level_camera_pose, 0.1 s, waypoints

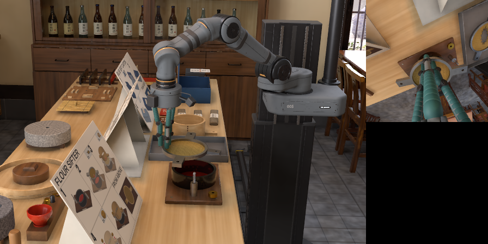R -46 625 1603, 0 100 5, -31 -5 95, 17. Base. Camera 772, 1 32 95, 100 -2 0
R489656651500600505469495595017 B500500500

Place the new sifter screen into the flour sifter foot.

R495658650500600501456499590000
